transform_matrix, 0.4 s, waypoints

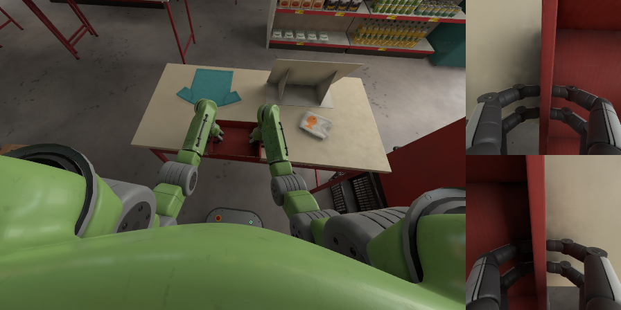R 523 -89 3, 0 0 -100, 3 -100 0, 7, tips 18 -13 129, 18 10 128, -18 10 128, -18 -13 130. L 515 169 11, 0 1 -100, 4 -100 -1, 8, tips 19 14 127, 18 -10 126, -18 -10 127, -18 12 126. Base. Camera 92 7 759, 42 5 -91, 11 -99 0
right matrix: 0.999 0.034 -0.003 0.523 0.034 -0.999 -0.001 -0.089 -0.003 0.001 -1.000 0.003; gripper: 0.007; thumb: 0.018 -0.013 0.129; index: 0.018 0.010 0.128; middle: -0.018 0.010 0.128; ring: -0.018 -0.013 0.130
left matrix: 0.999 0.041 0.000 0.515 0.041 -0.999 0.010 0.169 0.000 -0.010 -1.000 0.011; gripper: 0.008; thumb: 0.019 0.014 0.127; index: 0.018 -0.010 0.126; middle: -0.018 -0.010 0.127; ring: -0.018 0.012 0.126
base: 0.000 0.000 0.000

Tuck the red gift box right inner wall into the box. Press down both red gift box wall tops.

right matrix: 0.999 0.035 -0.003 0.524 0.035 -0.999 -0.002 -0.089 -0.003 0.002 -1.000 0.002; gripper: 0.005; index: 0.018 0.008 0.128; middle: -0.018 0.008 0.128; ring: -0.018 -0.011 0.129
left matrix: 0.999 0.032 0.004 0.515 0.032 -0.999 0.019 0.169 0.005 -0.019 -1.000 0.004; gripper: 0.004; thumb: 0.019 0.011 0.128; index: 0.018 -0.008 0.127; middle: -0.018 -0.009 0.127; ring: -0.018 0.008 0.127
